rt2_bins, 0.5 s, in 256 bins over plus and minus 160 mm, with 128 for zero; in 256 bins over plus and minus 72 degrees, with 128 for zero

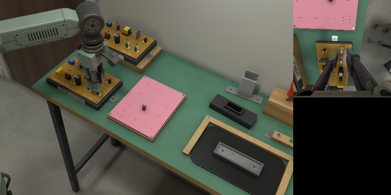R 687 188 952, 0 0 -100, -97 -25 0, 24. Camera 250 -435 1728, 49 45 -75, 71 -71 4

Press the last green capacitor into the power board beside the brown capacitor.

0 103 118 185 128 128 128 66
